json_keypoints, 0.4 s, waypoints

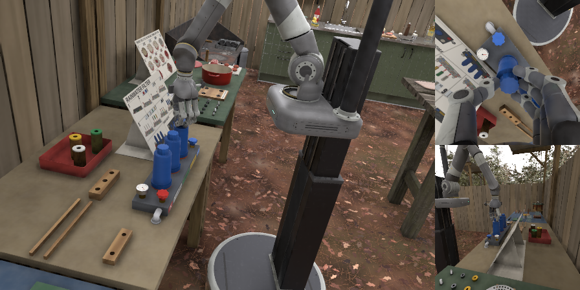R 487 -92 206, 0 0 -100, -54 84 1, 35, tips 0 -27 175, 30 19 175, 0 32 179, -30 19 175. Base. Camera 476 1195 813, -10 -87 -48, -99 5 12
{"arm": {"points": [486.9, -92.5, 326.4, 501.5, -115.4, 206.2, 471.5, -68.7, 206.5], "thumb": [0.0, -26.7, 174.9], "index": [30.3, 18.7, 175.4], "middle": [0.0, 32.1, 178.6], "ring": [-30.3, 18.9, 175.5]}, "base": [0.0, 0.0, 0.000]}

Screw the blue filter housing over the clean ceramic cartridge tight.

{"arm": {"points": [484.8, -89.8, 327.2, 478.5, -109.7, 207.3, 491.3, -71.2, 207.1], "thumb": [0.0, -9.7, 169.9], "index": [30.3, 16.7, 175.4], "middle": [0.0, 14.8, 174.4], "ring": [-30.3, 16.9, 175.6]}, "base": [-0.7, 0.0, 0.000]}
